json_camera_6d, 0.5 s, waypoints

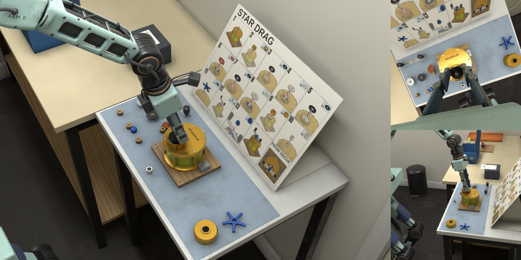R -42 0 1241, 22 54 81, 42 70 -58, 35. Base. Camera 1857, 1 -65 -76
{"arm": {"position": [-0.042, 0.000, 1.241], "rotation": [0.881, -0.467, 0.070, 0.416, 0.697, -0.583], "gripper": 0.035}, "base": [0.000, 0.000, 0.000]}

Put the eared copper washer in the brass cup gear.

{"arm": {"position": [-0.042, -0.001, 1.241], "rotation": [0.881, -0.469, 0.069, 0.417, 0.698, -0.583], "gripper": 0.045}, "base": [0.000, 0.000, 0.000]}
